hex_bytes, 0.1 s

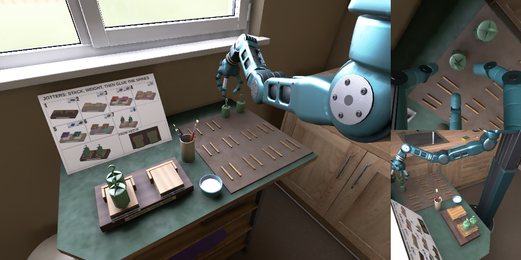R 142 402 864, -1 100 8, 63 7 -77, 63, tips 0 -40 153, 34 20 152, -34 20 153. Base. Camera 551, -1 59 81, 100 2 0

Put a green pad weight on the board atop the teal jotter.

80780480B800800800927800800800800800800800800800800800800
